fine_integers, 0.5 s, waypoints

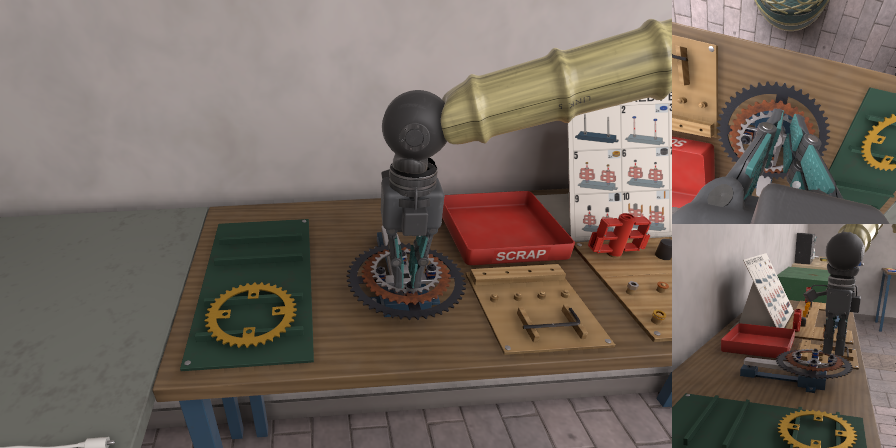R 633 -9 111, -1 -1 -100, 26 97 -1, 13. Camera 119 229 558, 81 -20 -55, -25 -97 -2
63349,-861,11069,-4141,-31055,120,1323

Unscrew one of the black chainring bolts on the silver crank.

62961,-709,11210,-17293,-26210,64,1324
